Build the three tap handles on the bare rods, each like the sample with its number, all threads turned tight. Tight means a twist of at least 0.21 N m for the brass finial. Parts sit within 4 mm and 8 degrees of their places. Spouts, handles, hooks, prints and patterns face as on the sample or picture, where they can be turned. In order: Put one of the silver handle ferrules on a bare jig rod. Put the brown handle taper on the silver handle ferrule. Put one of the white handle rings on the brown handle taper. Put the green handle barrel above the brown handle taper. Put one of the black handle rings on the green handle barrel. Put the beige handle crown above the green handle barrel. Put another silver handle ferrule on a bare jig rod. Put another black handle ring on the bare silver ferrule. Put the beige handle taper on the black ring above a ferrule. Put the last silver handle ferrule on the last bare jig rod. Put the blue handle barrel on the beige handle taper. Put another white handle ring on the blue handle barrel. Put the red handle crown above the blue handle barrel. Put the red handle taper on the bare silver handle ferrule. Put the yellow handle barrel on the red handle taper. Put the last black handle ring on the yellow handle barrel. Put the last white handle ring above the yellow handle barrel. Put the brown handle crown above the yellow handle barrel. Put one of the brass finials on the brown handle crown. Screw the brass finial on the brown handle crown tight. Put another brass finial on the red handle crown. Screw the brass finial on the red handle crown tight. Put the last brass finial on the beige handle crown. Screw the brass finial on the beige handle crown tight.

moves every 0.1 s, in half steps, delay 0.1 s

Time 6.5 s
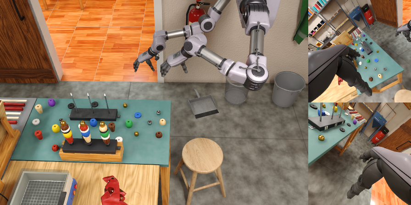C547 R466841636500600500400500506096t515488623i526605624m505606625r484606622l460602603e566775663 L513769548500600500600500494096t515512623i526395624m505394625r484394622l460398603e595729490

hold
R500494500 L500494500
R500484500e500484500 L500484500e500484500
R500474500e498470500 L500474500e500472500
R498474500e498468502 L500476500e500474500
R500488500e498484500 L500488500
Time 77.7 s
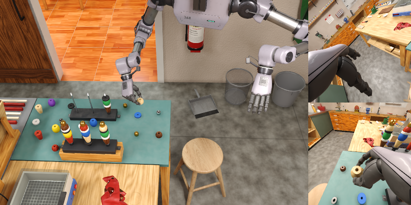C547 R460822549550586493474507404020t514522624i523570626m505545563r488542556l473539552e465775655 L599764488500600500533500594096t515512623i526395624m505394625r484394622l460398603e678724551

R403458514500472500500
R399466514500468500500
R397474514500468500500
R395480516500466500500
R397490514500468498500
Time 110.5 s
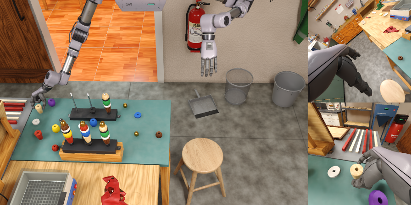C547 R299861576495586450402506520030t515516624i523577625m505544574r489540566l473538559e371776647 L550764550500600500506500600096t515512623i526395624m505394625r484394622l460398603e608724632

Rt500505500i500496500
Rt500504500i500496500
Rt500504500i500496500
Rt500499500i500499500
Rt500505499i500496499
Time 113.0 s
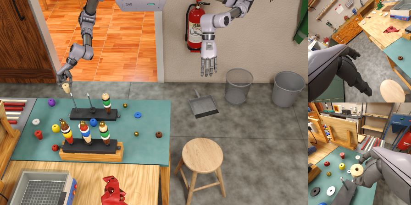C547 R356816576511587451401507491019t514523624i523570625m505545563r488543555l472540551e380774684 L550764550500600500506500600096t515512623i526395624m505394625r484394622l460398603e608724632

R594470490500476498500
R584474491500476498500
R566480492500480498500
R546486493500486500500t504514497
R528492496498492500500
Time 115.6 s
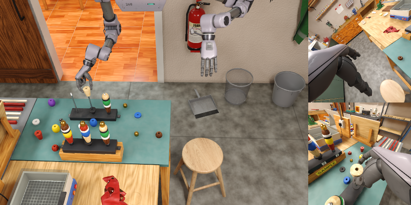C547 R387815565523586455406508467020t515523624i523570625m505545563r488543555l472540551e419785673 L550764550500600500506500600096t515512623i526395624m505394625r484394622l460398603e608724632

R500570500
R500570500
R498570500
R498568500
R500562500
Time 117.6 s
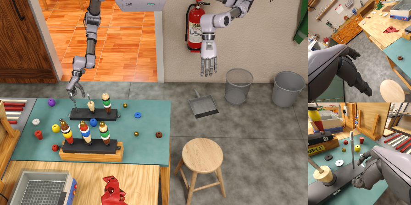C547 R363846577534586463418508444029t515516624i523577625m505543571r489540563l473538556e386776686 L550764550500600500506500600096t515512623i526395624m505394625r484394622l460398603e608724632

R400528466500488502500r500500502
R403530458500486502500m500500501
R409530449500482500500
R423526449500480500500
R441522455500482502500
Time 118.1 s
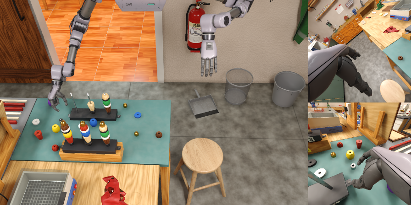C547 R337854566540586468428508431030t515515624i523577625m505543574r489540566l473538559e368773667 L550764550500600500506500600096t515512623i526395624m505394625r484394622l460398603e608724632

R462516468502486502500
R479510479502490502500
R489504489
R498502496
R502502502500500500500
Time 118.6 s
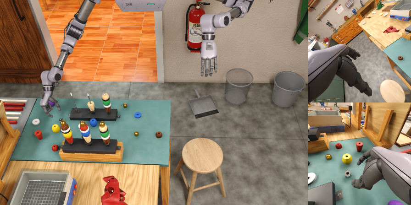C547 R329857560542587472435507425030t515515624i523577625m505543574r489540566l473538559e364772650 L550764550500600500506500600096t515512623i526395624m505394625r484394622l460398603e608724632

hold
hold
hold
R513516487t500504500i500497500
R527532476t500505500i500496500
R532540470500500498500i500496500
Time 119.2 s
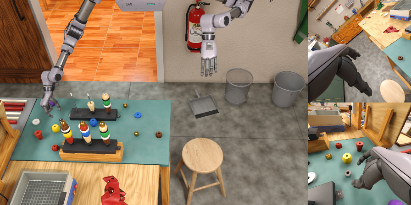C547 R330858559542587472435507425030t515515624i523577625m505543574r489540566l473538559e365773649 L550764550500600500506500600096t515512623i526395624m505394625r484394622l460398603e608724632

R525542476t500501500i500499500
R515536485t501505499i500495499m500500499r500500499l500500499
R508526494t500501500i500499500m500500501r500500501l500500501
R500514500t500504500i500496500m500500499r500500499l500499500
Rt500499501i500501501m500500501r500500501l500500501
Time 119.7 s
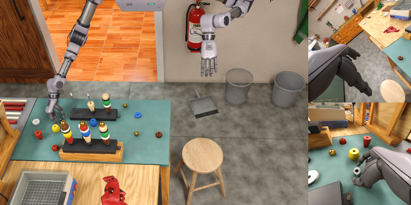C547 R336868554543586472435508425021t515522624i523571625m505543574r489540565l473538559e371775636 L550764550500600500506500600096t515512623i526395624m505394625r484394622l460398603e608724632

R500500500t500503500i500498500r500500499
Rt500499500i500502500r500500501
Rt500499500i500501500
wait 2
Rt500502500i500499500
Rt500505500i500496500
hold
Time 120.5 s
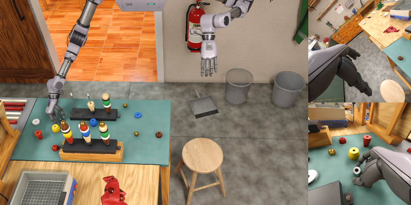C547 R336868554542586472435508425021t515521624i523572625m505543574r489540566l473538560e371775635 L550764550500600500506500600096t515512623i526395624m505394625r484394622l460398603e608724632

Rt500505500i500496500
Rt500504500i500496500
Rt500504500i500496500
Rt500504500i500496500
Rt500499500i500496500
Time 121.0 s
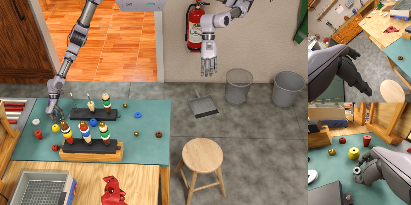C547 R336868554542586472435508425011t515528625i522566626m505543574r489540566l473538560e371775635 L550764550500600500506500600096t515512623i526395624m505394625r484394622l460398603e608724632

Rt500504499i500496499m500500499r500500499l500500499
Rt501510497i500491497m500500497r500500497l500500497
R500498500t501516495i499488495
R500478500i499488496m500500497r500500497
R502454504500502500500t502514496i499487496m500500497r500500497l500500498
R509436517500510500500m500500497l500500498
R518426525500518500500t504513497m500500497r500500497l500500498
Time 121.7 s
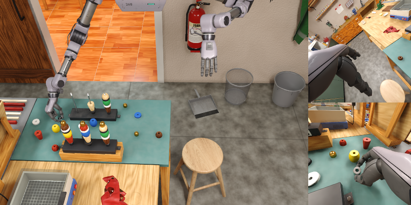C547 R336863554542586472434508425008t513531624i522564625m505544571r489540563l473538557e371775642 L550764550500600500506500600096t515512623i526395624m505394625r484394622l460398603e608724632

R528422536500524500500m500500497r500500497l500500498
R535422548498530498500
R542426564498532498500m500500497r500501497l500501498
R542432572498528498500
R542440574498524498500m500500497l500501498
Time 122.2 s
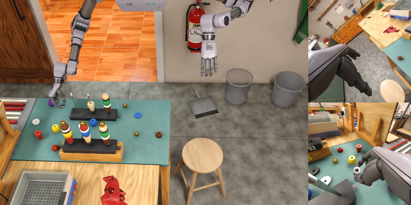C547 R343843565534587464419508442008t514530624i522564625m505544566r488540558l473538554e369773671 L550764550500600500506500600096t515512623i526395624m505394625r484394622l460398603e608724632

R545444579500524500500m500501498r500501499l500501498
R545448583500524500500
R545452581500524498500
R545454581500526498500
R547456581500528498500
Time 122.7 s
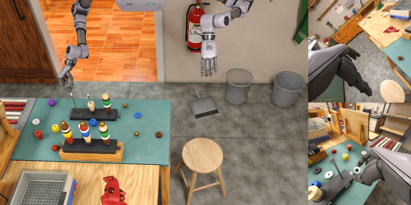C547 R355827587525586456407508463009t514530624i522564625m505545563r488542556l472539551e368760695 L550764550500600500506500600096t515512623i526395624m505394625r484394622l460398603e608724632

R549458583500530498500
R549460581500532500500
R545464575500530500500
R538470562500526498500
R527478546500520498500
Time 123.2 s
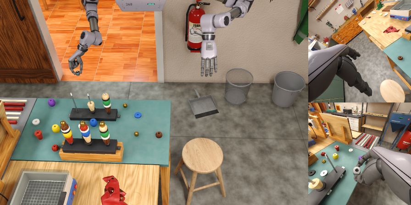C547 R367816608512586450401508490009t514530624i522564625m505545563r488542556l472539551e384754713 L550764550500600500506500600096t515512623i526395624m505394625r484394622l460398603e608724632

R518488527502512500500
R509492513502506500500
hold
hold
hold
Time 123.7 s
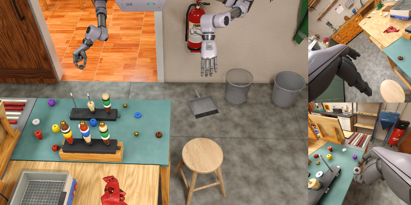C547 R371812615507586450400509501009t514530624i522564625m505545563r488542556l472539551e398753719 L550764550500600500506500600096t515512623i526395624m505394625r484394622l460398603e608724632

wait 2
B502496506
B506487520
B511474537
B516463552
B518458560
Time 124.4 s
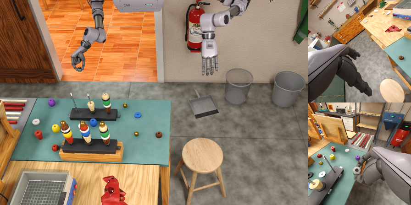C547 R368812607510586450400509496009t514530624i522564625m505545563r488542556l472539551e389753712 L551764552500600500500500600096t515512623i526395624m505394625r484394622l460398603e604724638

B518458560
B516464552
Rt504513496m500501499r500501499l500501500 B512474539
B506486522
hold
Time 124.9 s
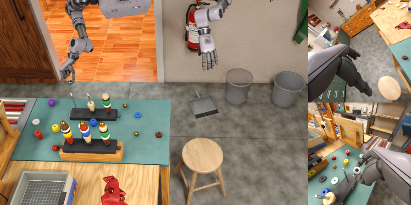C547 R360812579519586453403509475009t515530624i522564625m505545563r488542556l472540551e359753686 L549764561500600500480500598096t515512623i526395624m505394625r484394622l460398603e585724656

hold
hold
hold
hold
hold
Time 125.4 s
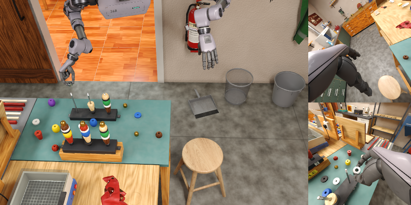C547 R360812578520586454404509475009t516530624i522564625m505546562r488543555l472540551e358753685 L550764562500600500479500598096t515512623i526395624m505394625r484394622l460398603e584724657

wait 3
R503502484
R504504466
R505504456
R505506458
R506508466
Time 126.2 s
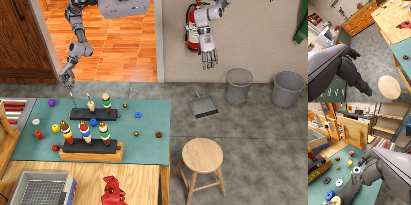C547 R361813571520586454404509474009t516530624i522564625m505546562r488543555l472540551e360759680 L550764562500600500479500598096t515512623i526395624m505394625r484394622l460398603e584724657

R503510478
R499508490
R500506496
R500510500498500500500
R500516502
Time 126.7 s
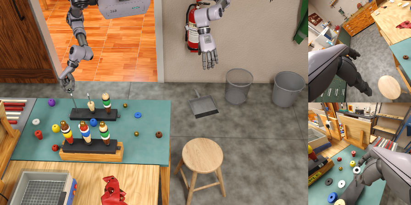C547 R362815566520586453404509475009t516530624i522564625m505546562r488543555l472540551e362765675 L550764562500600500479500598096t515512623i526395624m505394625r484394622l460398603e584724657

R500526502
R500538500
R500554500
R500566500
R500570500
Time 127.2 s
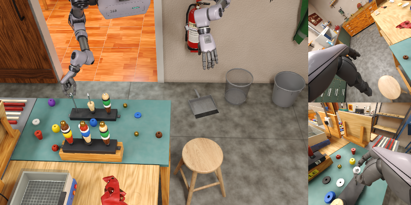C547 R362826566520586453404508474010t516530624i522564625m505546562r488543555l472540551e365766675 L550764562500600500479500598096t515512623i526395624m505394625r484394622l460398603e584724657

R500570500
R500570500
R500570500
R498570500
R498568500t502513496
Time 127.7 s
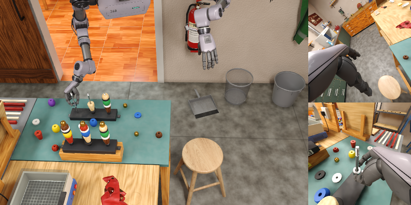C547 R362846566520586453404508474010t516530624i522564625m505546562r488543555l472540551e369771670 L550764562500600500479500598096t515512623i526395624m505394625r484394622l460398603e584724657

R500560500
R500554500
R498540500
R498524500
hold
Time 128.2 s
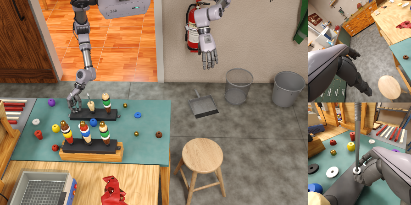C547 R362860566520586453404508474010t515530624i522564625m505546562r488543555l472540551e372775664 L550764562500600500479500598096t515512623i526395624m505394625r484394622l460398603e584724657

R500502500
hold
hold
R495494520t501507498i499493498
R490486539t500499500i500499500
R482480539502492502500i500501500
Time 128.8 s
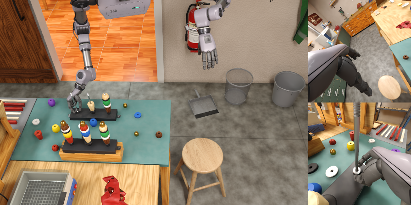C547 R361860567520586453404509474010t516530624i522564625m505546562r488543555l472540551e371775665 L550764562500600500479500598096t515512623i526395624m505394625r484394622l460398603e584724657

R477470517500478500500t499494501i500506501m500499502r500499502l500499501
R465456490500460500500t500492501i501508501m500498506r500499505l500499504
R454446469500446500500t500490500i501509500m500498507r500499505l501497506
R457442450498438500500t500489500i501511500m500499507r500499505l501498506
R464446442498436500500t500488500i501512500m500500506r500499505
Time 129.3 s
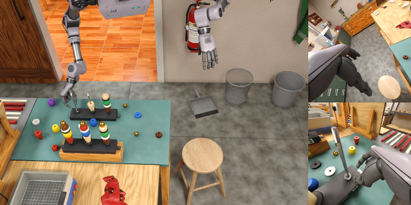C547 R354851569532586461414508449017t515524624i522569626m505544567r488542560l473539555e353764669 L550764562500600500479500598096t515512623i526395624m505394625r484394622l460398603e584724657

R478460441500442502500t500490500i501509500r500499505l500500503
R491472444500450502500m500500503r500499504
R501480448500456500500t500497500
R505484446500458500500
R513490445500460502500
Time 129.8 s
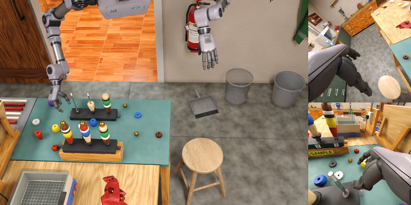C547 R349840555547586481451508413036t515511624i524581625m505543574r489540566l473538559e330754654 L550764562500600500479500598096t515512623i526395624m505394625r484394622l460398603e584724657

R519494447500460502500
R523498443500456500500
R530500436500452500500
R540502430500446502500
R546506435502440502500
